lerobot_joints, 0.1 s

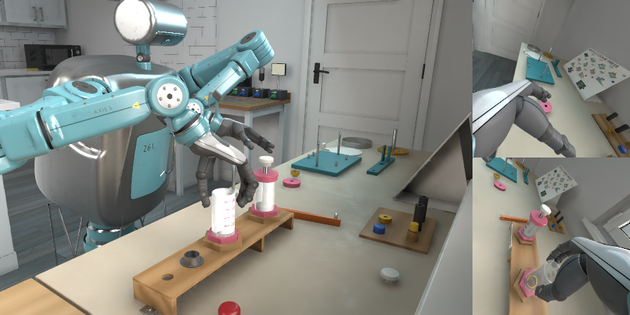R joints 82 80 -52 122 87 -68 11, 504 -311 129, -1 0 -100, 86 51 -1, 51, tips 15 14 124, 24 79 125, 6 79 125. L joints 136 3 -119 144 64 -110 -116, 464 93 134, 84 -32 -43, -25 -94 22, 96, tips 15 12 123, 21 -106 124, 4 -106 125. Torso joints 136. Base. Camera 740 -943 400, -31 91 -27, 95 32 2
{"right_j1.pos": 82.4, "right_j2.pos": 79.9, "right_j3.pos": -51.5, "right_j4.pos": 122.4, "right_j5.pos": 87.0, "right_j6.pos": -68.1, "right_j7.pos": 11.4, "right_grip.pos": 53, "right_thumb_x.pos": 15.2, "right_thumb_y.pos": 13.7, "right_thumb_z.pos": 124.5, "right_index_x.pos": 24.1, "right_index_y.pos": 79.4, "right_index_z.pos": 125.3, "right_middle_x.pos": 6.5, "right_middle_y.pos": 79.1, "right_middle_z.pos": 125.1, "left_j1.pos": 135.6, "left_j2.pos": 2.7, "left_j3.pos": -118.8, "left_j4.pos": 144.0, "left_j5.pos": 63.7, "left_j6.pos": -109.6, "left_j7.pos": -115.7, "left_grip.pos": 100, "left_thumb_x.pos": 15.2, "left_thumb_y.pos": 12.0, "left_thumb_z.pos": 123.1, "left_index_x.pos": 21.2, "left_index_y.pos": -105.7, "left_index_z.pos": 124.2, "left_middle_x.pos": 4.1, "left_middle_y.pos": -106.2, "left_middle_z.pos": 125.3, "t1.pos": 136.4, "forward.pos": 0.0, "left.pos": 0.0, "turn_left.pos": 0.0}

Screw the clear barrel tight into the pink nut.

{"right_j1.pos": 83.2, "right_j2.pos": 76.4, "right_j3.pos": -51.4, "right_j4.pos": 111.8, "right_j5.pos": 103.9, "right_j6.pos": -71.8, "right_j7.pos": -22.4, "right_grip.pos": 53, "right_thumb_x.pos": 15.4, "right_thumb_y.pos": 13.2, "right_thumb_z.pos": 124.5, "right_index_x.pos": 24.1, "right_index_y.pos": 79.1, "right_index_z.pos": 125.4, "right_middle_x.pos": 6.5, "right_middle_y.pos": 79.2, "right_middle_z.pos": 125.1, "left_j1.pos": 135.8, "left_j2.pos": 2.7, "left_j3.pos": -118.6, "left_j4.pos": 144.0, "left_j5.pos": 63.9, "left_j6.pos": -109.7, "left_j7.pos": -115.8, "left_grip.pos": 100, "left_thumb_x.pos": 15.2, "left_thumb_y.pos": 12.0, "left_thumb_z.pos": 123.1, "left_index_x.pos": 21.2, "left_index_y.pos": -105.6, "left_index_z.pos": 124.2, "left_middle_x.pos": 4.1, "left_middle_y.pos": -106.2, "left_middle_z.pos": 125.3, "t1.pos": 135.5, "forward.pos": -0.2, "left.pos": -0.1, "turn_left.pos": 0.0}
